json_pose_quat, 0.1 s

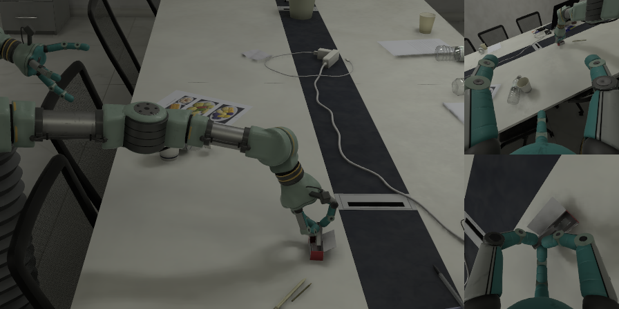R 620 -687 46, 32 -33 -89, -71 55 -45, 10, tips 0 -15 133, 7 5 130, -12 8 133. L 435 -11 281, 45 -85 -27, -81 -52 26, 142, tips 0 82 147, 71 -41 147, -71 -41 147. Camera -410 -1383 890, 64 60 -47, 69 -72 2
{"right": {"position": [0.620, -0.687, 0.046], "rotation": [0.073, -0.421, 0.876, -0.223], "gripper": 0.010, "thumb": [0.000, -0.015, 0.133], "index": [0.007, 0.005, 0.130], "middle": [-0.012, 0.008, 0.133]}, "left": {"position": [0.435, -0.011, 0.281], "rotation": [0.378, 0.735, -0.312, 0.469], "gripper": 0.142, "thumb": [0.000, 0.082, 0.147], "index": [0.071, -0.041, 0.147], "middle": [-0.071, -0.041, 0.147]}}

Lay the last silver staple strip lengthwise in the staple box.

{"right": {"position": [0.620, -0.686, 0.039], "rotation": [0.074, -0.421, 0.876, -0.223], "gripper": 0.000, "thumb": [0.000, -0.013, 0.131], "index": [0.007, 0.004, 0.130], "middle": [-0.010, 0.003, 0.130]}}
